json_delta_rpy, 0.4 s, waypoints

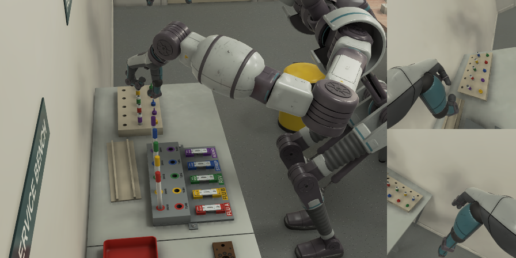R 659 -160 283, 0 0 -100, 100 0 0, 119, tips 21 -14 152, 30 130 154, 6 130 155. L 775 333 183, 7 -1 -100, -70 71 -6, 17, tips 24 -32 134, 25 -84 135, 9 -54 93. Camera 792 1739 1014, -10 -82 -57, -99 11 1

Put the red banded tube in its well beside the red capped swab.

{"right": {"position": {"x": -0.3, "y": -0.1, "z": 0.3}, "rotation": {"roll": 0.0, "pitch": 0.0, "yaw": 0.1}, "thumb": {"thumb_x": -0.1, "thumb_y": 0.0, "thumb_z": 0.0}}, "left": {"position": {"x": 15.6, "y": -82.5, "z": -31.2}, "rotation": {"roll": 3.2, "pitch": -3.0, "yaw": -5.1}, "thumb": {"thumb_x": 0.4, "thumb_y": 0.7, "thumb_z": 0.1}, "index": {"index_x": 0.1, "index_y": -0.2, "index_z": -0.1}, "middle": {"middle_x": 0.0, "middle_y": -0.1, "middle_z": -0.4}}}
